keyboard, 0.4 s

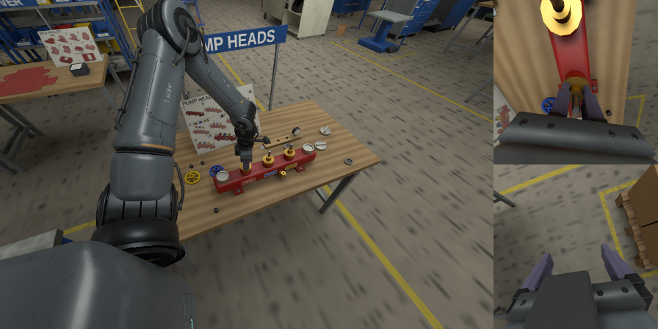R 240 747 -238, 46 88 13, 26 0 -96, 94. L -3 640 509, 1 100 0, 5 0 -100, 25. Base. Head 75 52. Camera 1595, 0 78 62, 100 0 0

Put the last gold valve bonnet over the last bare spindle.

L> r1 e46 x12
